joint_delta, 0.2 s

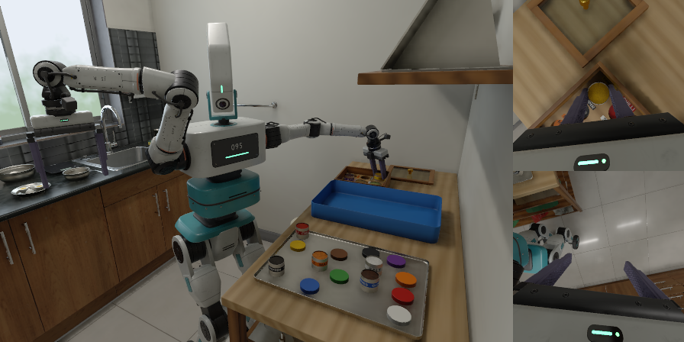R joints 136 -4 65 107 38 97 64, 139 -507 359, 0 0 -100, 0 -100 0, 128. L joints 103 102 -107 55 -100 68 -147, 216 864 49, 8 32 -94, 98 -22 0, 49. Torso joints 332. Base. Camera 1034 -586 614, -76 57 -32, 61 79 -3

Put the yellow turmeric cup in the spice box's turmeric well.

L498497494495508498502515 B500500500
